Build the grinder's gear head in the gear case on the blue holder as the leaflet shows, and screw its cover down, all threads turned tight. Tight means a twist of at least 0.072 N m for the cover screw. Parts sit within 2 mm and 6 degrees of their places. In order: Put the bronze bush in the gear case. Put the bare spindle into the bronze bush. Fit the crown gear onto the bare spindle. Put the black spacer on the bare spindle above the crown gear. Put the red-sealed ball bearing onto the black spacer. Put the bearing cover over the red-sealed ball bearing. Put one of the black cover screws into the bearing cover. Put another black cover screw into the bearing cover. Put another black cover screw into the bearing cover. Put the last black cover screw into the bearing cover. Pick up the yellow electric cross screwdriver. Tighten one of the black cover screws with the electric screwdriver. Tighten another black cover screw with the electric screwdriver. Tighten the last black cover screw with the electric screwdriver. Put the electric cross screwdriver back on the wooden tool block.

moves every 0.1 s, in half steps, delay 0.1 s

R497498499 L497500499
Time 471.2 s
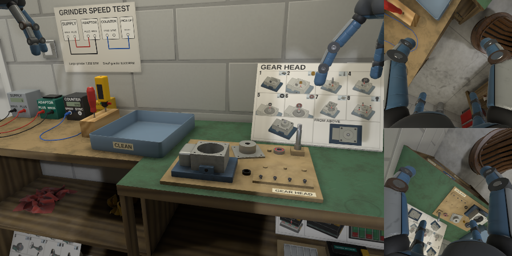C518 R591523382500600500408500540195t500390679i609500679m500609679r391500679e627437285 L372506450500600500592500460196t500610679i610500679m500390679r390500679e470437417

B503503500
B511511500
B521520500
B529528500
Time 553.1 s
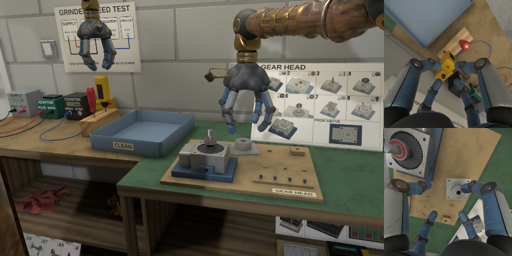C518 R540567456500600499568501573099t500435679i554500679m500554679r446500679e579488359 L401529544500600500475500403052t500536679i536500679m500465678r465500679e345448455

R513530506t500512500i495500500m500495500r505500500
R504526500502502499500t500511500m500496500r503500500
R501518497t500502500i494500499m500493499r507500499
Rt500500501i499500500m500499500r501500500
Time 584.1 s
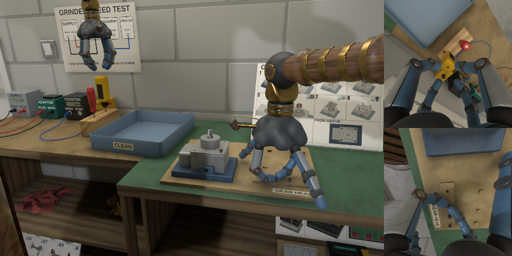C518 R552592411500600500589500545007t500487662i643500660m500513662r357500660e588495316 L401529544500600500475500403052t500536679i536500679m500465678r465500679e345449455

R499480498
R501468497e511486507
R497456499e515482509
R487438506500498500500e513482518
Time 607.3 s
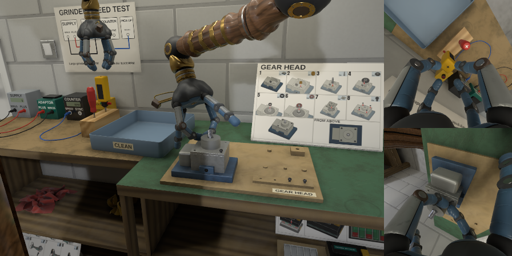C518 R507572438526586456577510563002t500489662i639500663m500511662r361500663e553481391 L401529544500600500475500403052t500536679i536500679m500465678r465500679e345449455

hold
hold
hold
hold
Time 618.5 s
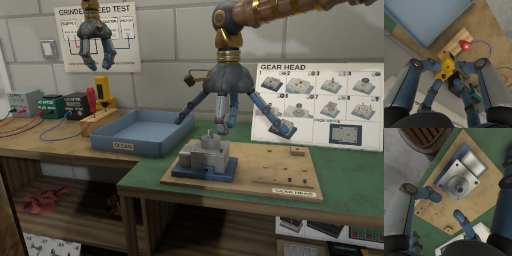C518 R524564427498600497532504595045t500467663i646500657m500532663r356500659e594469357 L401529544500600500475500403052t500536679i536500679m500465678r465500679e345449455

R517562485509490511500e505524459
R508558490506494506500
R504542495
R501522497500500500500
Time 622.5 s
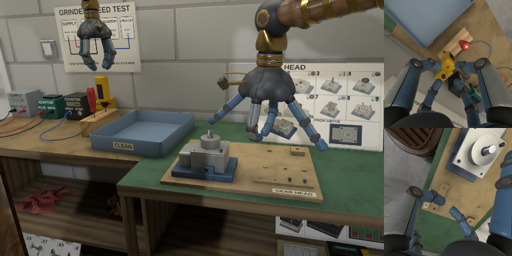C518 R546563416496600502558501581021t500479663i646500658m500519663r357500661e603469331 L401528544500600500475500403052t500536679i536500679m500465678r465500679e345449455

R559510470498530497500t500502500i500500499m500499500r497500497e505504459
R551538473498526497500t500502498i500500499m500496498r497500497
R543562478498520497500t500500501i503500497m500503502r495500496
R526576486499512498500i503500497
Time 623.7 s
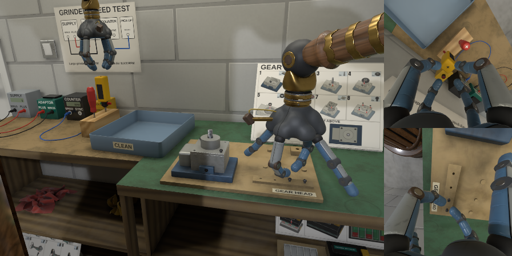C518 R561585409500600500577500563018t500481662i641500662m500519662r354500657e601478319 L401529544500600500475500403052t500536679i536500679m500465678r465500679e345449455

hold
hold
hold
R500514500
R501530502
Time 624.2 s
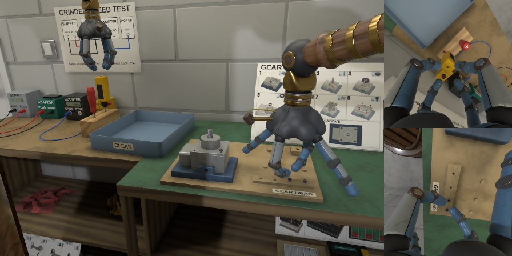C518 R561586409500600500577500563018t500481662i646500658m500519662r354500657e601478319 L401529544500600500475500403052t500536679i536500679m500465678r465500679e345449455

R500530500
R500522500
R499512498
hold
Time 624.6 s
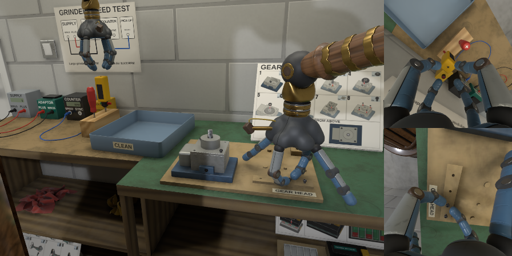C518 R561592409500600500577500563018t500481662i646500658m500519662r354500657e598481320 L401529544500600500475500403052t500536679i536500679m500465678r465500679e345449455

Rt500502501m500498501
Rt500504501m500496501
Rt500504501
Rt500505500m500495500
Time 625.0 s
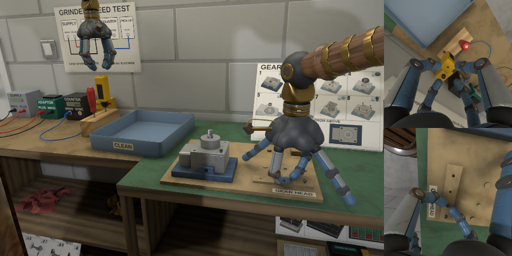C518 R561592409500600500577500563012t500484663i646500658m500516663r354500657e598482320 L401529544500600500475500403052t500536679i536500679m500465678r465500679e345449455

Rt500505500m500495500
Rt500505500
Rt500499500i499500500m500500499r501500501
Ri499500501m500500499r502500502
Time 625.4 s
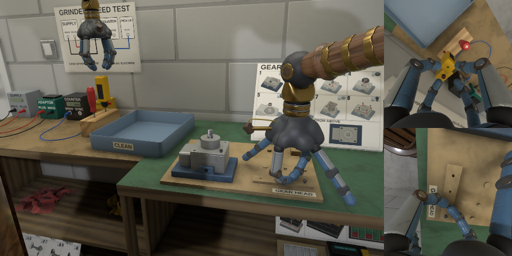C518 R561591409500600500577500563005t500489663i646500658m500513663r354500657e598482320 L401529544500600500475500403052t500536679i536500679m500465678r465500679e345449455

Ri499500501r503500502
Ri497500502
Ri498500502
Ri499500501r501500501
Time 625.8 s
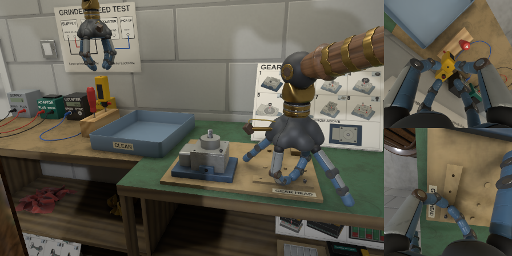C518 R561592409500600500577500563006t500487662i643500660m500513662r357500660e598482320 L401529544500600500475500403052t500536679i536500679m500465678r465500679e345449455

Ri499500501
Ri499500500
hold
R501498497i499500500
R501490497
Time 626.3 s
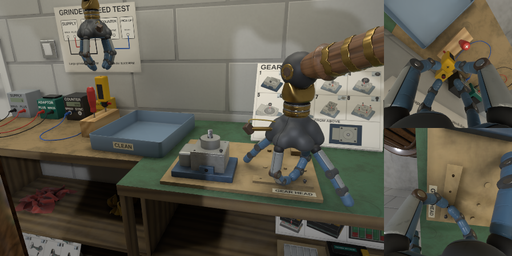C518 R561592409500600500577500563006t500487662i642500661m500513662r358500661e598482320 L401529544500600500475500403052t500536679i536500679m500465678r465500679e345449455

R501478497
R499462498e510480505
R497450499500498500500e514474508
R488430500500492500500e518468510
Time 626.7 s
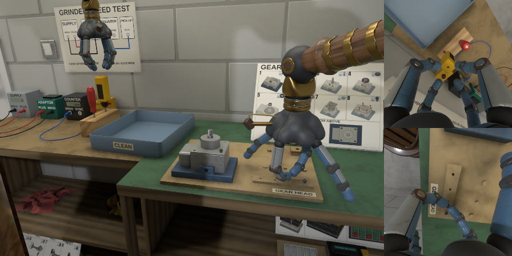C518 R561587409500600500577500563007t500487662i641500661m500513662r358500661e600479319 L401529544500600500475500403052t500536679i536500679m500465678r465500679e345448455

R478412502500486500500e521460515
R460412508500478500500e519458531
R447422510498470501500e513462546
R441440511498464501500e504470556
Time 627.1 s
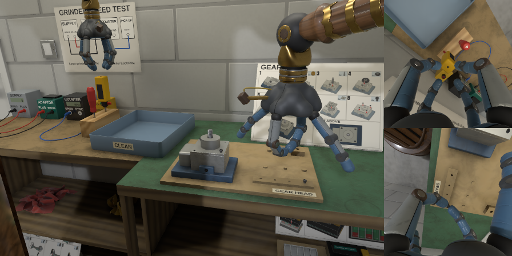C518 R556570410500600501570499571007t500487662i641500661m500513662r358500661e604471321 L401529544500600500475500403052t500536679i536500679m500465678r465500679e345449455

R437458513498464501500t500501500e501476558
R437474513500464500500
R439482512500462500500
R439488512500462500500
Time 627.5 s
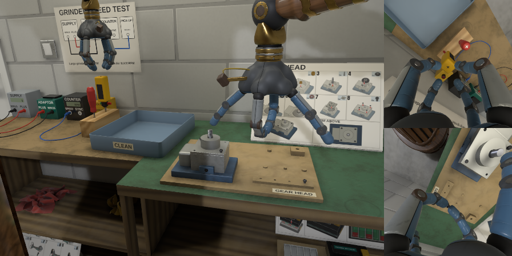C518 R543560414500600500548500587007t500487663i641500661m500513662r358500661e605465333 L401529544500600500475500403052t500536679i536500679m500465678r465500679e345449455

R438492510498464501500
R438494510499464503500e482492561
R439496512501464502500e482490561
R441498511501464502500
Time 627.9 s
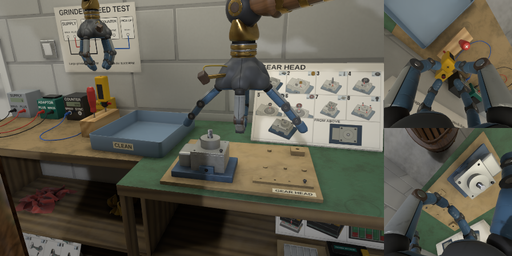C518 R529558417500600500522500598007t500487663i641500661m500513662r358500661e602464345 L401529544500600500475500403052t500536679i536500679m500465678r465500679e345449455

R440498509500464500500
R439496512500464500500
R439498512501464502500
R441506511501466502500e468496558
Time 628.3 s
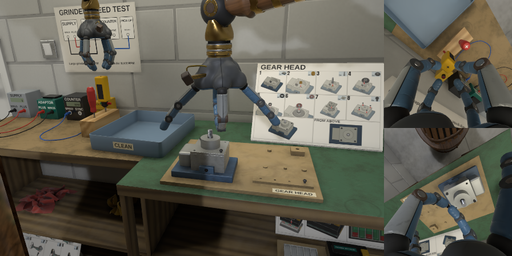C518 R515558420500600500493500600007t500487663i641500661m500513662r358500661e596463358 L401529544500600500475500403052t500536679i536500679m500465678r465500679e345449455

R444516509501466502500
R455534507500470500500
R465550505500478500500
R480550503501488502500
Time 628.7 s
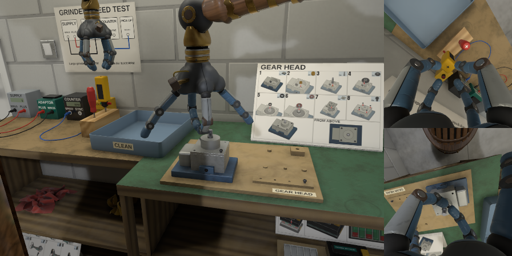C518 R503562422500600500468500595007t500487663i641500661m500513662r358500661e589463370 L401529544500600500475500403052t500536679i536500679m500465678r465500679e345449455

R494540499
R500522496503500501500
hold
hold
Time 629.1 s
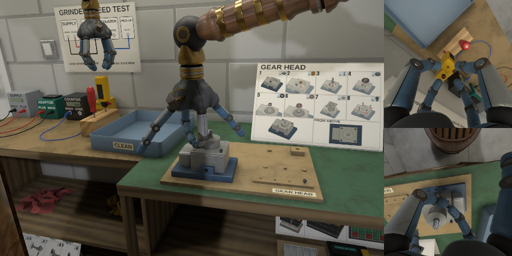C518 R500571423500600500463500593007t500487663i641500661m500513662r358500661e585468371 L401529544500600500475500403052t500536679i536500679m500465678r465500679e345449455

hold
hold
hold
hold
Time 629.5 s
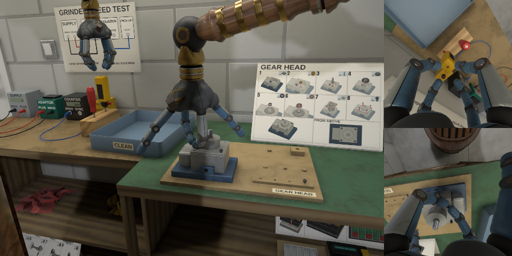C518 R500571423500600500463500593007t500487663i641500661m500513662r358500661e585468371 L401529544500600500475500403052t500536679i536500679m500465678r465500679e345449455

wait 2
R502502499
R503506501
R503506498
R502504496e497496507
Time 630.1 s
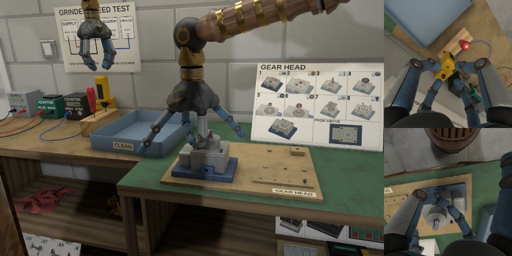C518 R501572423500600500463500593007t500487663i641500661m500513662r358500661e585469371 L401529544500600500475500403052t500536679i536500679m500465678r465500679e345449455

R501502497
R499502498
R501502497
R501502497
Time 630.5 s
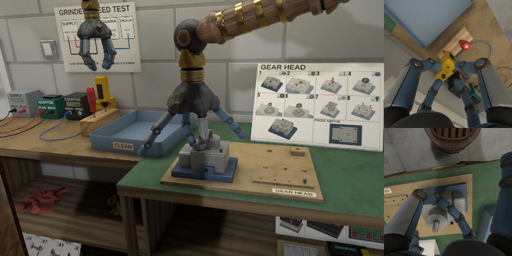C518 R501573423500600500463500593007t500487663i641500661m500513662r358500661e585468371 L401529544500600500475500403052t500536679i536500679m500465678r465500679e345449455

R501504497
R501504497
R501504497
hold
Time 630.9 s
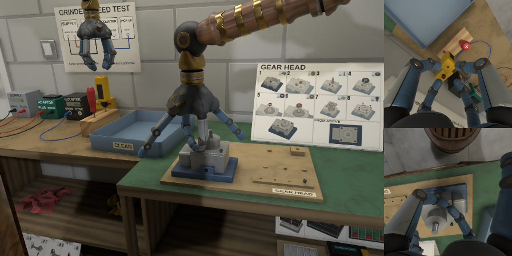C518 R501574423500600500463500593007t500487663i641500661m500513662r358500661e585469371 L401529544500600500475500403052t500536679i536500679m500465678r465500679e345449455

R502502496
hold
hold
hold
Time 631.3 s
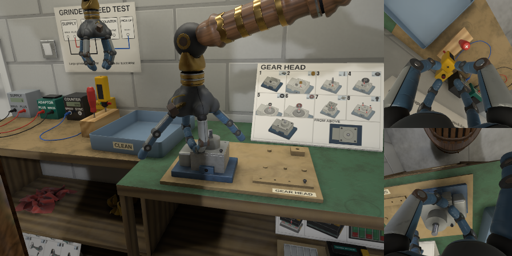C518 R501574423500600500463500593007t500487663i641500661m500514662r358500661e585469371 L401529544500600500475500403052t500536679i536500679m500465678r465500679e345449455

hold
hold
Rt500499500m500501500
Rt500498500m500502500
Rt500497500m500503500
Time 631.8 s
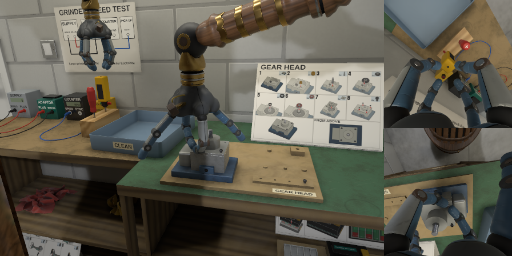C518 R501574423500600500463500593007t500487663i641500661m500514662r358500661e585469371 L401529544500600500475500403052t500536679i536500679m500465678r465500679e345449455

Rt500496500m500504500
Rt500496500i502500499r499500499
Rt500497500i503500498m500503500r497500498
Rt500498500i503500497r497500497
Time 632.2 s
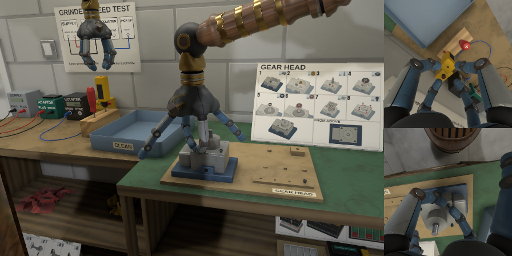C518 R501574423500600500463500593015t500483663i642500661m500517662r358500661e585469371 L401529544500600500475500403052t500536679i536500679m500465678r465500679e345449455

Ri502500498r497500498
R501488497
R501470497i502500499
R508450497500502500500
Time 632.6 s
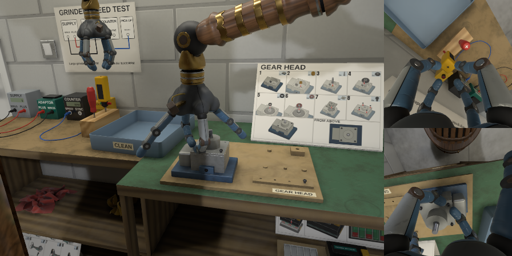C518 R501573423500600500463500593019t500481663i645500658m500519662r354500658e585469371 L401529544500600500475500403052t500536679i536500679m500465678r465500679e345449455

R517430494500506500500
R538432488500514500500e534462479
R562454482500524500500e542470457
R579480476498532501500e543486437
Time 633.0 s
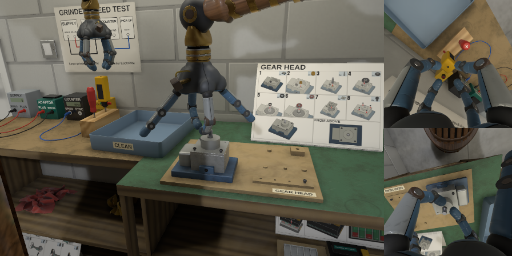C518 R507559422500600501471499596019t500481663i646500657m500519662r354500658e590462368 L401529544500600500475500403052t500536679i536500679m500465678r465500679e345449455

R590502474498536501500e542498427
R593516475500536500500e537504423
R595520474499536498500e530506424
R595520474499538498500e526506425
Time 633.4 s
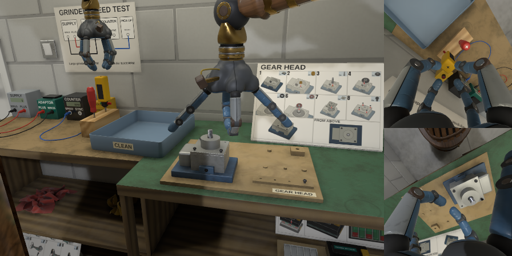C518 R526560417499600501498499600019t500481663i646500658m500519662r354500658e600461352 L401529544500600500475500403052t500536679i536500679m500465678r465500679e345449455

R595520474500538500500e523506424
R595520474500538500500e520504426
R595518474500538500500e514504432
R596524476499538498500e509508435
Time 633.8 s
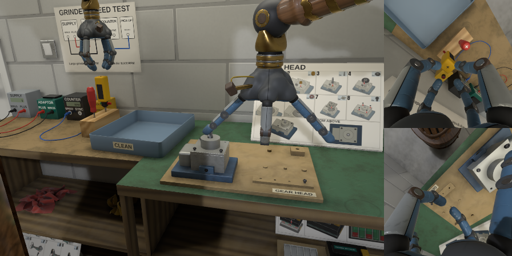C518 R547565412499600500527500596019t500481663i646500658m500519662r354500658e606462334 L401529544500600500475500403052t500536679i536500679m500465678r465500679e345449455

R593534475501536497500e503514441
R581550478502532499500e496522453
R562568482500524500500e489534471
R538572488500514500500e485538491
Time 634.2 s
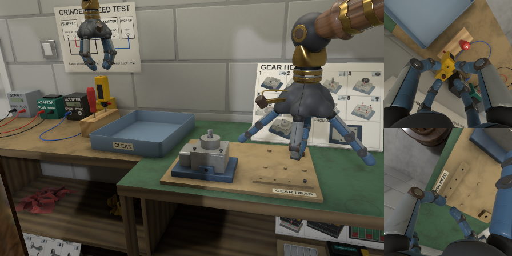C518 R566574408499600500551500586019t500481663i646500658m500519662r354500658e607465319 L401529543500600500475500403052t500536679i536500679m500465678r465500679e345449455

R517558494501506497500e485532502
R503534498501502497500e489520509
R499512498
hold
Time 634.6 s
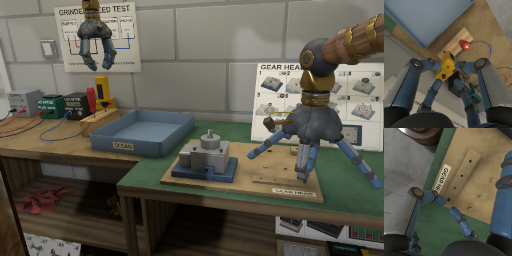C518 R570585407500600500555500584019t500481663i646500658m500519662r354500658e605471318 L401529544500600500475500403052t500536679i536500679m500465678r465500679e345449455

hold
hold
R497516499
R497532502
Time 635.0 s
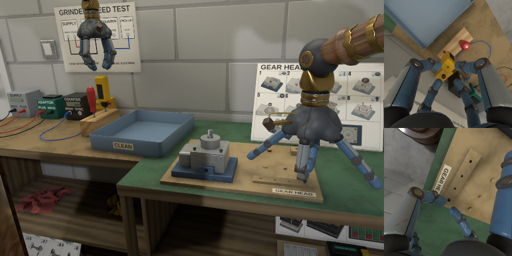C518 R570585407500600500555500584019t500481663i646500658m500519662r354500658e604471318 L401529544500600500475500403052t500536679i536500679m500465678r465500679e345449455

R498532501
R501522497
hold
R499502498
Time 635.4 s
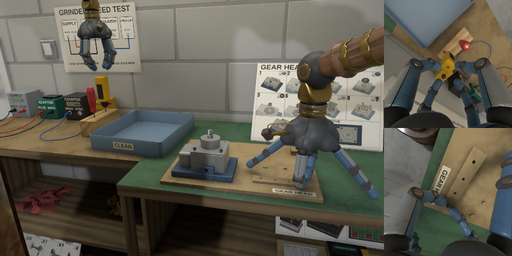C518 R570592407500600500555500584018t500481662i646500658m500519662r354500658e602475319 L401529544500600500475500403052t500536679i536500679m500465678r465500679e345449455

Rm500500501
Rt500504501m500496501
hold
Rt500504501m500496501
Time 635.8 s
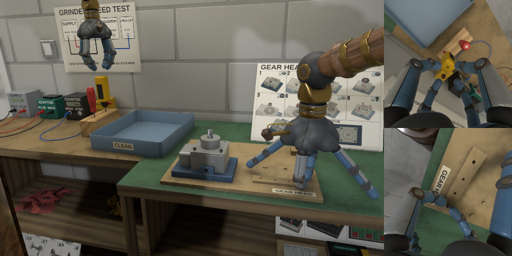C518 R570592407500600500555500584014t500483662i646500658m500517662r354500658e602475319 L401529544500600500475500403052t500536679i536500679m500465678r465500679e345449455

Rt500504501m500496501
Rt500504501m500496501
Rt500504501m500496501
Rt500499499i499500501m500500499r501500501
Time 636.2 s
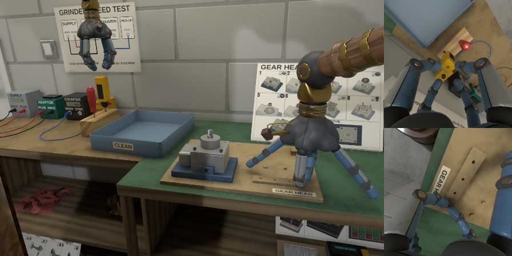C518 R570591407500600500555500584005t500488663i646500658m500513663r354500658e602475319 L401529544500600500475500403052t500536679i536500679m500465678r465500679e345449455

Rt500499499i498500501r502500502
Ri498500502
hold
Rt500499501i498500502m500500501
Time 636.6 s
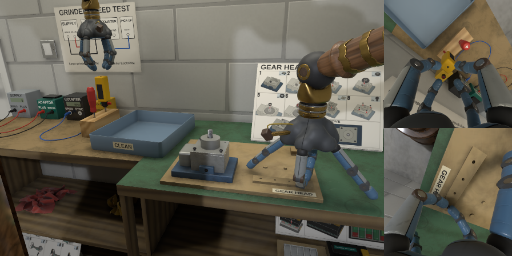C518 R570592407500600500555500584006t500488662i644500659m500513662r356500659e602475319 L401529544500600500475500403052t500536679i536500679m500465678r465500679e345449455

Ri499500501
hold
hold
R500490496
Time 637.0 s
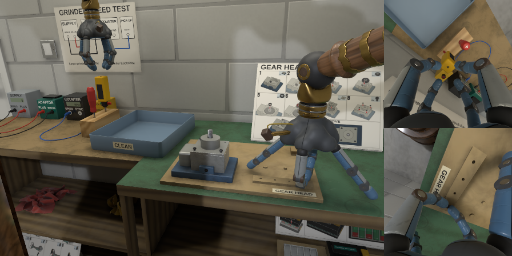C518 R570592407500600500555500584006t500487662i644500660m500513662r356500660e602475319 L401529544500600500475500403052t500536679i536500679m500465678r465500679e345449455

R500476496
R499460498t500501500e511478503
R496446500500498500500e514470508
R485424507500490500500e518460514
